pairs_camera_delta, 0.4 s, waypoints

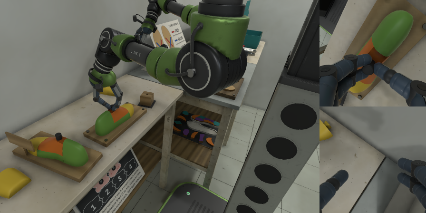R -121 -325 1033, -54 64 54, -15 -71 69, 70, tips 0 -44 146, 12 43 147, -12 43 147. L -179 -1 722, 12 83 54, -99 10 6, 2, tips 0 8 142, 12 -10 145, -12 -12 146. Base. Camera 1312, 5 -84 -54

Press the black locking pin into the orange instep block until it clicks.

R: position x=-2 y=+0 z=+1 rotation rx=+0.0 ry=+0.1 rz=-0.1 grip=+1 thumb thumb_x=+0 thumb_y=+0 thumb_z=+0 index index_x=+0 index_y=+0 index_z=+0 middle middle_x=+0 middle_y=+1 middle_z=+0 | L: position x=-1 y=+1 z=+1 rotation rx=-0.1 ry=-0.1 rz=+0.1 grip=-2 thumb thumb_x=+0 thumb_y=-23 thumb_z=-13 index index_x=+0 index_y=+22 index_z=-11 middle middle_x=+0 middle_y=+25 middle_z=-11 | base forward=+0 left=+0 turn_left=+0.0
